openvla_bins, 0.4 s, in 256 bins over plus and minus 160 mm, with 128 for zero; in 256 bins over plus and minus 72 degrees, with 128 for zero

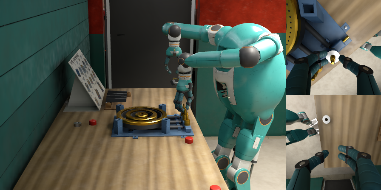R 179 -139 2172, -1 96 28, -100 0 -2, 24, tips 0 -21 146, 12 20 146, -12 19 147. L 200 63 1793, 1 96 28, 72 -20 66, 26, tips 0 22 145, 12 -22 146, -12 -19 146. Base. Camera 628, 0 -96 -28

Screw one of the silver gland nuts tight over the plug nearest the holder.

128 128 128 128 128 128 49 128 128 128 128 128 128 128 128 128 128 128 128 129 205 150 23 128 136 132 128 121 131 128 123 130 128 128 128
